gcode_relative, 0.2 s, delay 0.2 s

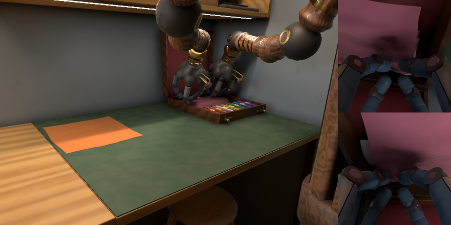R 830 -340 52, 43 4 -90, 51 81 29, 23, tips 0 -22 179, 21 0 178, 0 21 178, -21 0 178. L 798 -164 52, 45 -10 -89, -70 58 -42, 24, tips 0 22 179, 21 0 179, 0 -22 179, -21 0 178. Base. Camera -223 471 324, 85 -46 -28, -47 -88 3

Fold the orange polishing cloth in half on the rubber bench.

T1 G91 G1 X2.1 Y0.4 Z8.4 A0.5 B-1.4 C0.0 S25.7
T2 G91 G1 X1.4 Y0.4 Z8.2 A0.4 B-1.8 C0.0 S26.3
